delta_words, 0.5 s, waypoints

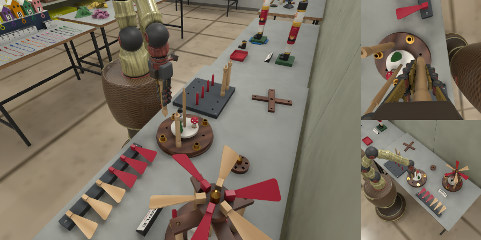R -89 540 752, 0 100 1, -76 -1 65, 22. Base. Camera 726, -2 66 75, 100 3 0

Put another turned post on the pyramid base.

R left 1 down 66 near 1 tipnear 1 ccw 1 close 20 B500500500
